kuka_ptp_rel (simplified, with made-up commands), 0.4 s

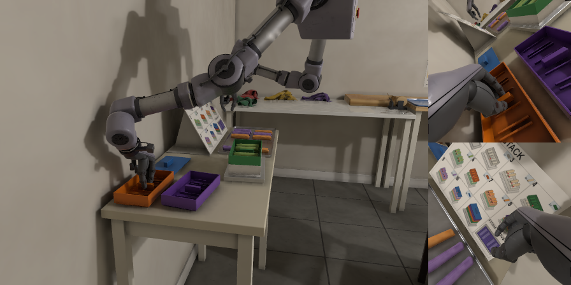R joints 2 18 104 36 -75 -30, 474 -309 128, -2 -2 -100, 83 56 -2, 13, tips 14 27 125, 22 66 125, 5 43 74, -11 40 66, -27 37 60. L joints 29 30 41 63 -87 -110, 448 463 32, 0 0 -100, -15 99 0, 9, tips 15 -34 125, 21 -58 126, 5 -58 126, -11 -40 66, -27 -38 59. Torso joints 718. Base. Camera -129 1275 455, 38 -88 -29, -92 -39 0

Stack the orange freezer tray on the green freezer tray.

R: PTP_REL {A1 -0.01, A2 -0.09, A3 0.00, A4 -0.06, A5 0.00, A6 -0.02}
R: GRIP(13.4)
L: PTP_REL {A1 -5.34, A2 2.49, A3 12.80, A4 3.52, A5 -3.09, A6 7.80}
L: GRIP(0.0)
L: SET_thumb({thumb_x 1.4, thumb_y -10.2, thumb_z -3.9})
L: SET_index({index_x -0.5, index_y 3.7, index_z -2.0})
L: SET_middle({middle_x 0.0, middle_y 4.1, middle_z -3.0})
L: SET_ring({ring_x 0.0, ring_y -0.1, ring_z -4.8})
L: SET_little({little_x 0.3, little_y -0.1, little_z -3.1})
